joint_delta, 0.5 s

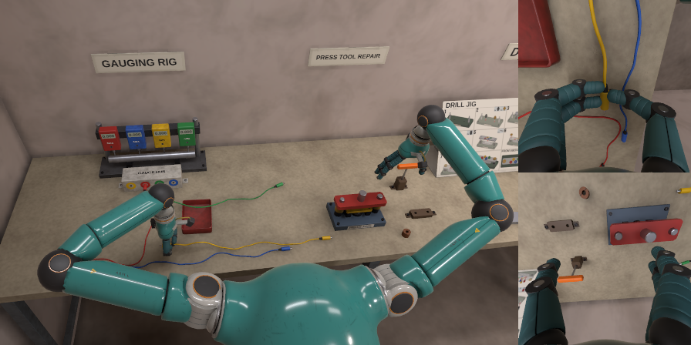R joints 7 119 50 89 116 -106 -65, 445 -425 1065, 9 1 -100, 3 100 2, 126, tips 0 -75 146, 12 74 147, -12 74 147. L joints 111 109 -71 133 107 -86 45, 371 326 887, 0 0 -100, -100 10 0, 4, tips 0 12 129, 12 -8 130, -12 -10 130. Torso joints 345. Base. Camera -365 215 1923, 70 -15 -70, -16 -99 5

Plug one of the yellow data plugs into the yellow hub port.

L498455527312505428068496t500481486i500516490m500517490 B500500500
